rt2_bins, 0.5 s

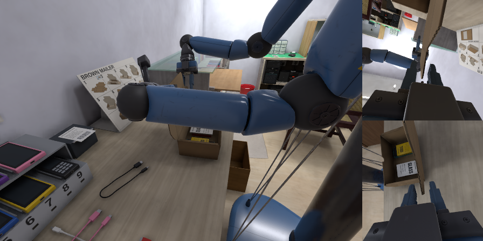R 532 -145 992, -18 55 -82, 98 16 -11, 30. L 502 97 1069, 13 -96 -26, 98 16 -12, 26. Base. Camera 266 567 1266, 34 -79 -51, -93 -37 -3

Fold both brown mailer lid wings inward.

0 128 128 128 128 128 130 255 129 129 131 128 128 128 254 128 128 128
